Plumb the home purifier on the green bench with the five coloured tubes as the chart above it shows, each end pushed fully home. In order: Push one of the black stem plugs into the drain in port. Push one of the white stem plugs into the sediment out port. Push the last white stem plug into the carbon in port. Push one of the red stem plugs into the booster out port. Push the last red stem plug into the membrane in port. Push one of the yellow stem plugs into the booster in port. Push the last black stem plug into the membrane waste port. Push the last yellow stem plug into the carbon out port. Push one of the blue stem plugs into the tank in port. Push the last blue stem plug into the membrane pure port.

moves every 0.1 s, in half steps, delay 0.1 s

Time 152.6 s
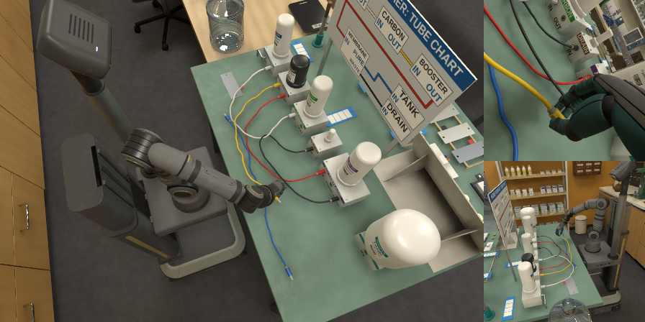C565 R528742335513599492565498576009t514530603i519552605m505552605e438667336

R523502643500430502500
R523502644500430500500
R523500644500430500500
R523500644500430500500
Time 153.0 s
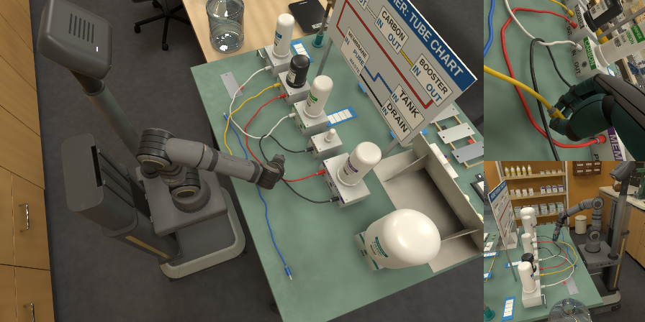C565 R532742359514599497529499596009t514530603i519552605m505552605e449665337

R523500644500430500500
R523502643500432500500
R524506632500436498500
R525512617500444498500
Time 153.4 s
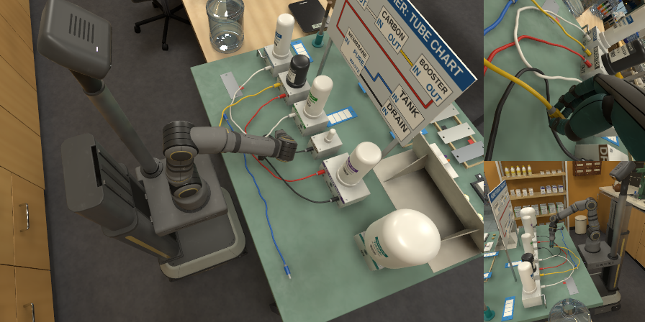C565 R536742383514599501489500599009t514530603i519552605m505552605e464667344

R526520593500458500500
R526526566502472500500
R521526536502486500500
R516520517
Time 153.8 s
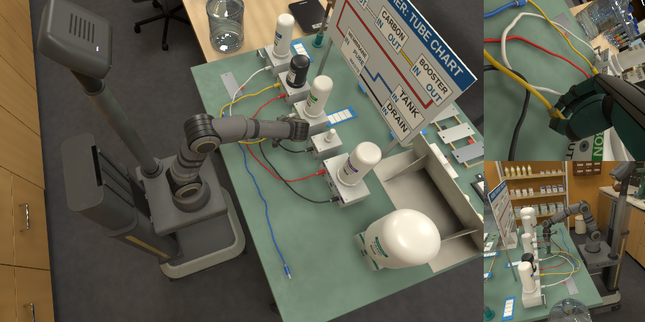C565 R540746397513599504469500595009t514530603i519552605m505552605e475671350

hold
hold
hold
hold
hold
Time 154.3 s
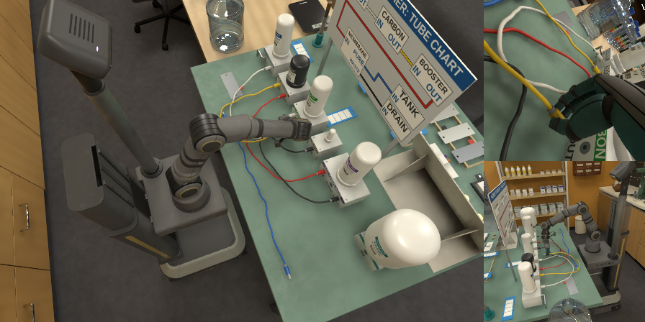C565 R541748397514599505469500595009t514530603i519552605m505552605e476671351

R509500502500496500500
R517500504500494500500
R533502511498492500500
R544500514499492502500
R545500516
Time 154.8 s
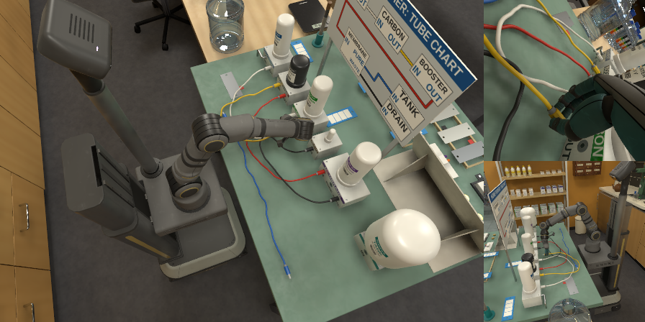C565 R544748399514599505466500594009t514530603i519552605m505552605e481674352

R540500513
R531500511
R525500509501500498500
R520498506
